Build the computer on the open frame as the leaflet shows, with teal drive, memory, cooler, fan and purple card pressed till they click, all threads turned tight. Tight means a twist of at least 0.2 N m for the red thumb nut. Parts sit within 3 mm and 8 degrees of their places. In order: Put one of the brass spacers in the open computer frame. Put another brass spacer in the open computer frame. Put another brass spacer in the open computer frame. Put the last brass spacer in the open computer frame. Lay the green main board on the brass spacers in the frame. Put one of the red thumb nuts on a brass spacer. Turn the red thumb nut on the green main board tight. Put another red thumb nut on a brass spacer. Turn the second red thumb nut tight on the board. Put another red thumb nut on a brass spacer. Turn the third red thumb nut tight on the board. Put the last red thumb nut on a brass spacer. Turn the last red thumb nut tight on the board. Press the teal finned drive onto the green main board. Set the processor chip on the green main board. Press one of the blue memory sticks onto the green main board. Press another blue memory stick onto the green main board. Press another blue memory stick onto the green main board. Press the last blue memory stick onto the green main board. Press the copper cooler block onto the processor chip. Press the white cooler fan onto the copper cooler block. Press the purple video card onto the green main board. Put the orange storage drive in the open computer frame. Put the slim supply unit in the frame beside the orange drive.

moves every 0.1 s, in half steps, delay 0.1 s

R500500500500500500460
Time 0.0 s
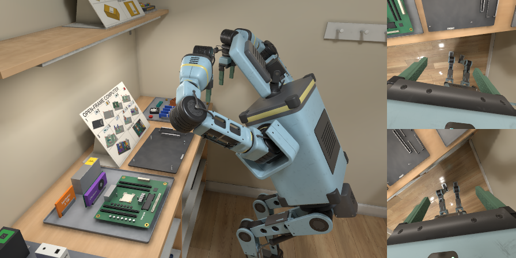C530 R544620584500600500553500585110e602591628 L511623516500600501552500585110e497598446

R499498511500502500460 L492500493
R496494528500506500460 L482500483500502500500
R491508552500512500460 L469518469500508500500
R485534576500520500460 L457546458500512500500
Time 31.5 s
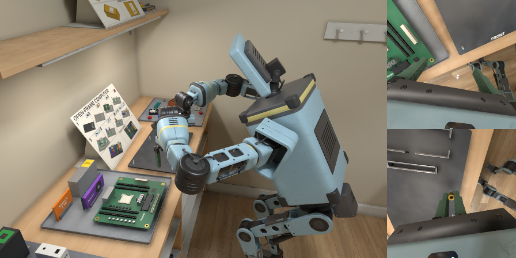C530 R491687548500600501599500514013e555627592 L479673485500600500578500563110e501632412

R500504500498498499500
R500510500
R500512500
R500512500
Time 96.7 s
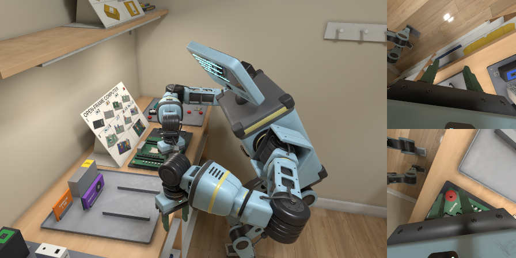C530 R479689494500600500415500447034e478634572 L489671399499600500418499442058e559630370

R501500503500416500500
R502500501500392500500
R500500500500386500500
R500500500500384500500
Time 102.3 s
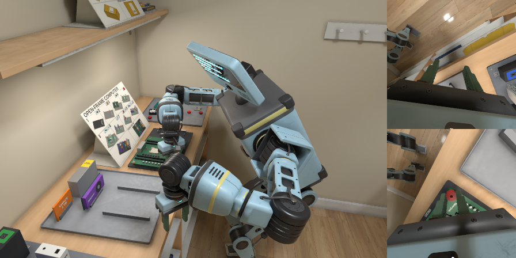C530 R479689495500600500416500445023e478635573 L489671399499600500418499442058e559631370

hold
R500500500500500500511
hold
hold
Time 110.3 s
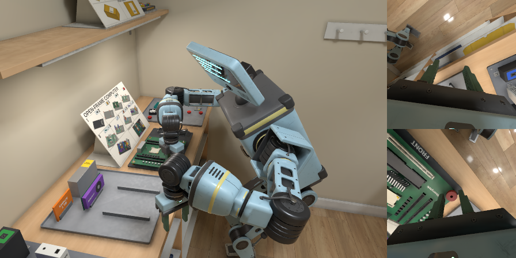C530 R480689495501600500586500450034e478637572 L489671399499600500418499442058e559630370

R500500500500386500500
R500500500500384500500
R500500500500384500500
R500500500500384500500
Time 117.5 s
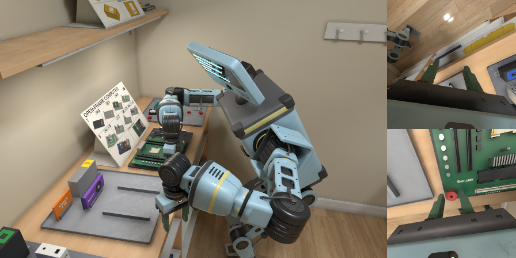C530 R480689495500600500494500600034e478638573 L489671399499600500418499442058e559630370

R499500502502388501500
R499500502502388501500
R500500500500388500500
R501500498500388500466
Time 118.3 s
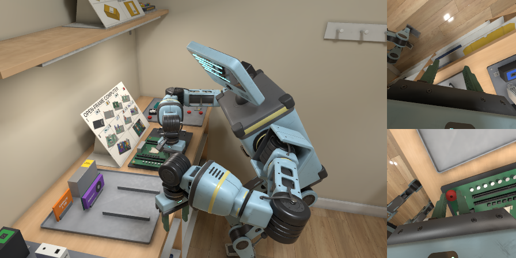C530 R480689495500600500405500530024e478638573 L489671399499600500418499442058e559630370

R500500500500530500500
R500500500500576500500
R500500500500606500500
R500500500500614500500
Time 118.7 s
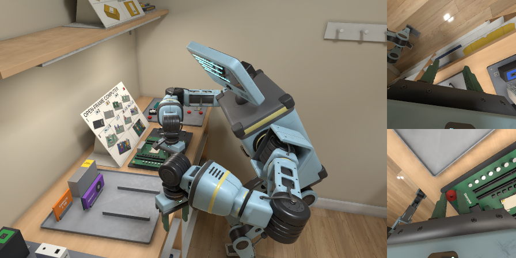C530 R480689495500600500421500562024e478638573 L489671399499600500418499442058e559630370

R500500500500614500500
R500500500500614500500
R500500500500614500500
R500500500500616500500e500494500
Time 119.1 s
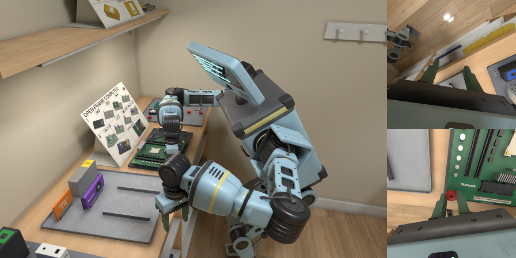C530 R480689495500600500494500600024e478639572 L489671399499600500418499442058e559630370

R500500500500616500500
R500500500500614500500
R500500500500614500500
R500500500500616500500
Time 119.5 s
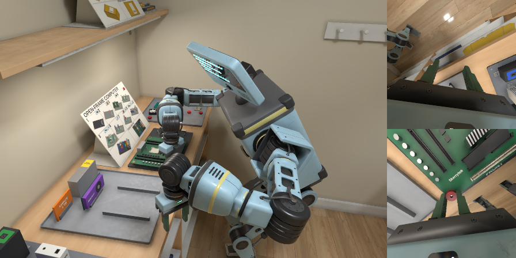C530 R480690495500600500578499562024e478638572 L489671399499600500418499442058e559631370

R500500500499614502500
R500500500499614502500
R500500500500614500500e501490503
R500500500500616500500
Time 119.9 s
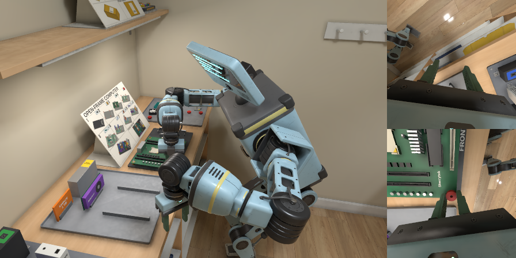C530 R480690495500600500598500482024e478637572 L488671399499600500418499442058e559630370

R500500500500616500500
R500500500500616500500
R500500500499616502500
R500500500500614500500
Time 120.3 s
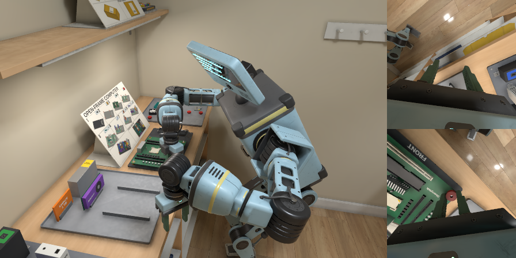C530 R479690495500600500551500414024e478637573 L489672399499600500418499442058e559630370

R500500500500614500500
R500500500500616500500
R500500500500616500500
R500500500500592500500
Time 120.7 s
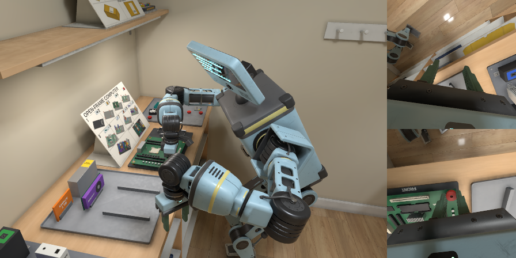C530 R479690495500600500480500402023e478637573 L489671399499600500418499442058e559630370

R500500500500548500500
hold
hold
R500500500500504500511
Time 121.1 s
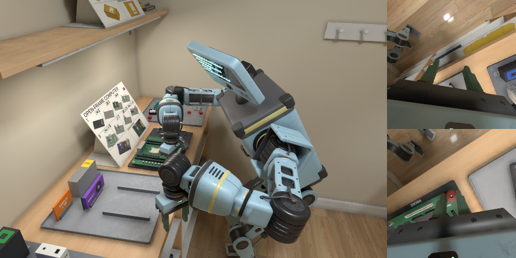C530 R480690495500600500453500412023e478637573 L489671399499600500418499442058e559630370

hold
R500500500500504500500
hold
R500496500
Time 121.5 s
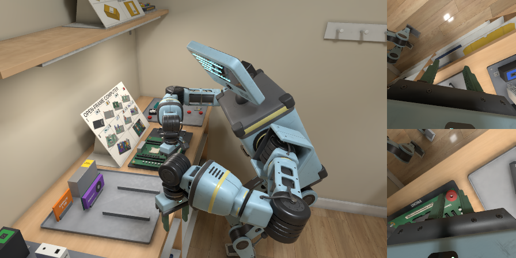C530 R480690495500600500451500413034e478637573 L489671399499600500418499442058e559630370

R500476504500498500500
R499458513500492500500
R496458548500478500500
R494470588500464500500e504484587
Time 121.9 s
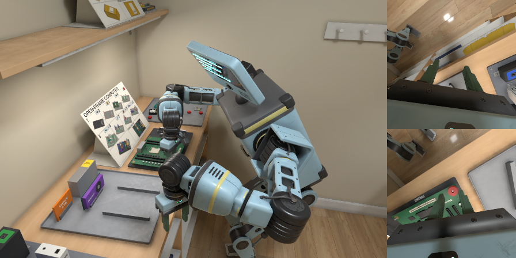C530 R479684497500600500455500411034e478634574 L489671399499600500418499442058e559630370

R491484614500452500500e511492612
R491496621500442500511
R494502625501434498500
R495504626503430499500
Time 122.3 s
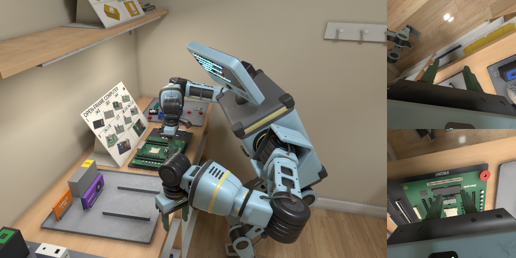C530 R478681525500600499498499400045e483634602 L489671399499600500418499442058e559630370

R498504625502424501500
R502504623500420500500
R506504623501416498500e570508608
R511502623501414498500e580506603
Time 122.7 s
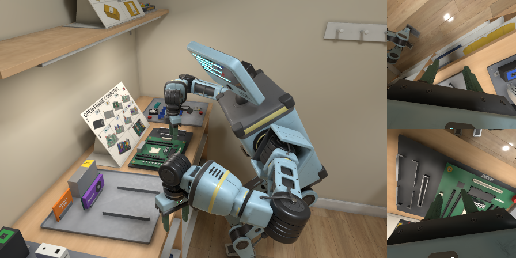C530 R478682548500600499547499411045e492637621 L489671399499600500418499442058e559630370

R516502619500414500500e588506593
R517502616500416500500e594506585
R522504611502418501500e601502578
R525504611502418501500e603504565
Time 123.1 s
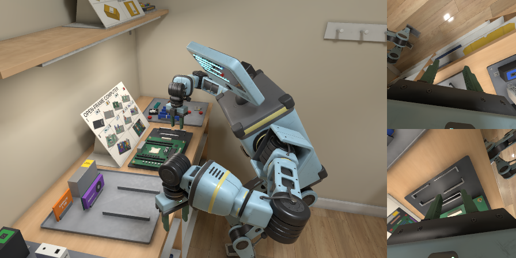C530 R481682574500600499590499456045e511638642 L489671399499600500418499442058e559631370

R529502608501420498500e609504559
R536502607501422498500
R542502604500424500500
R547504600500426500500
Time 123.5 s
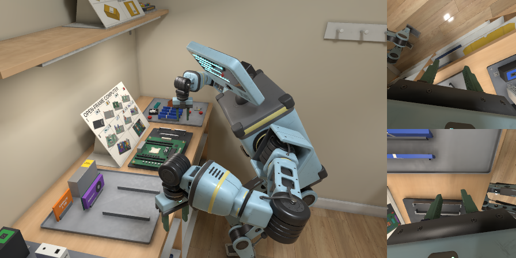C530 R489683597500600500599500512045e535638655 L488671399499600500418499442058e559630370

R551504600502426501500
R558502601502430501500
R563502604500432500500e630504498
R563504604501438498500e623506489
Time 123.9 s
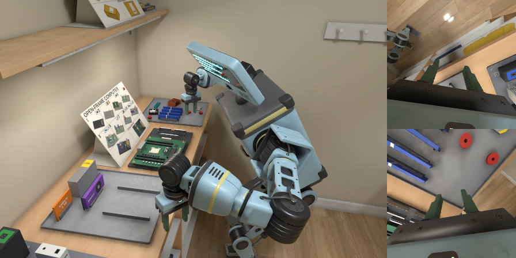C530 R501683619500600500579500561045e563638659 L488672399499600500418499442058e559630370

R558510601502446501500e609510481
R553518590503456499500
R540526571501470498500
R523532541501484498500
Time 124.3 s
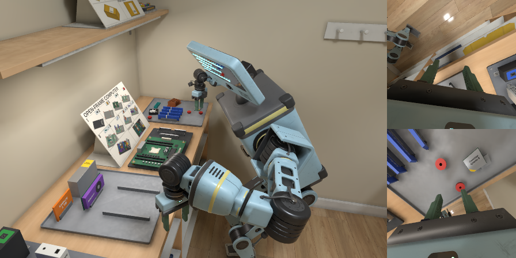C530 R513686640500600500553500585045e587639655 L489671399499600500418499442058e559630370

R507528516
hold
R499504502
hold
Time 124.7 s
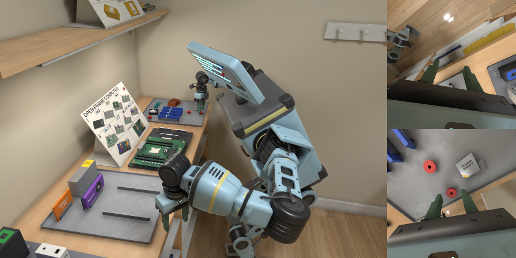C530 R515691643501600501549499587045e592639653 L489671399499600500418499442058e559630370

hold
R499512497
R501522498
R500520500
R500510500
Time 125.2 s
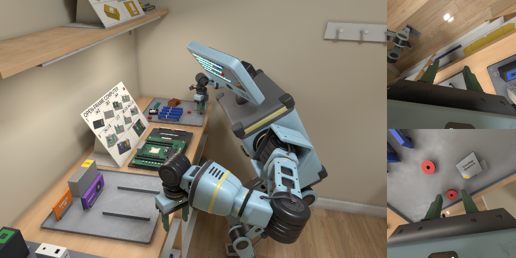C530 R515694643501600501549499587045e592639653 L489671399499600500418499442058e559630370

hold
hold
R500500500499500502460
R500500500499500502460
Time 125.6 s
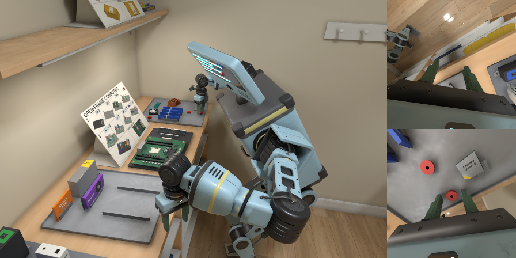C530 R515694643501600501549499587045e592639653 L489671399499600500418499442058e559630370

R500500500500500500460
R500500500500500500471
hold
hold
hold
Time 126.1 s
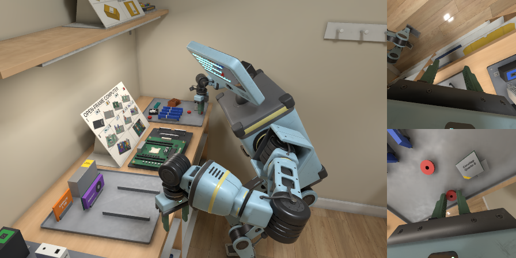C530 R515694643500600500549500587024e592639653 L489671399499600500418499442058e559630370

hold
R500476500e500506500
R494452494500496500500e489504503
R472446468500484500500e460500514
R445452439501468498500e419500525
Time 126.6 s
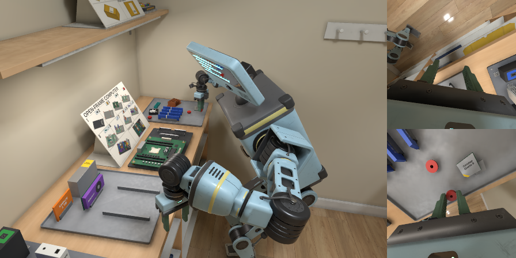C530 R514688642500600500547500588024e591640653 L489671399499600500418499442058e559631370

R427468418501456498500
R420482406500446500500
R424490399500440500500
R428490395500434500500
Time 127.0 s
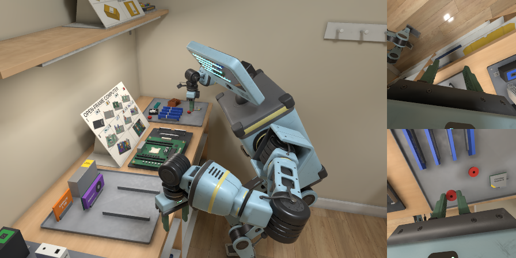C530 R496681621500600501508499600024e562638659 L489671399499600500418499442058e559630370

R438492389500430500500
R449492384499428502500
R463492378499428502500
R478490377500430500500
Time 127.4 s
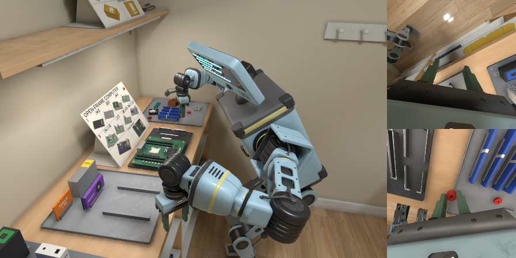C530 R485680599500600501462499592024e541638656 L488671399499600500418499442058e559630370

R496492374500432500500e387494448
R512492373498434499500e396486439
R522492375498440499500e400490430
R528498378498448499500e405490421
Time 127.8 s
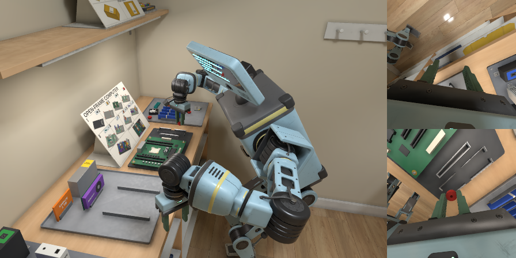C530 R485678572500600501422500562024e515637645 L488671399499600500418499442058e559630370

R526512388500460500500
R521522406499472502500
R514532443498486499500
R506534478498494499500
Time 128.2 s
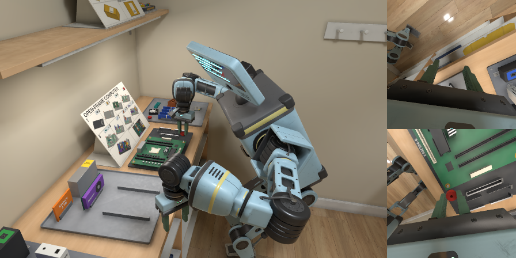C530 R490681550500600500408500539024e497636628 L489672399499600500418499442058e559630370

R501522498
hold
hold
hold
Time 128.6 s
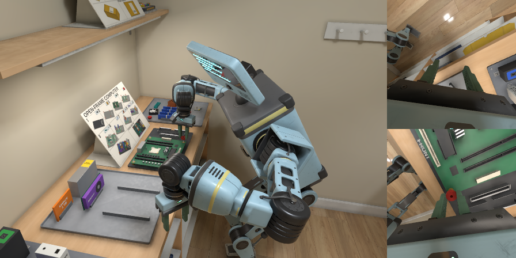C530 R490685549500600500407500538024e495639626 L489671399499600500418499442058e559630370

R500504500
R500510500
R501510498
R501508498
R500510500
